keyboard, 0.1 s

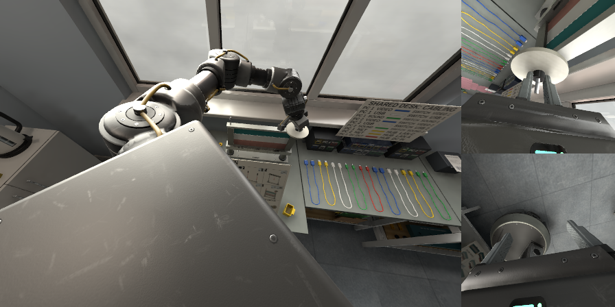R 239 953 -393, 0 100 0, -17 -1 -99, 110. L 335 561 525, 46 86 20, -39 0 92, 21. Base. Head 55 57. Camera 1607, 0 83 55, 100 0 0

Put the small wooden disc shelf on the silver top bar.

L> z13
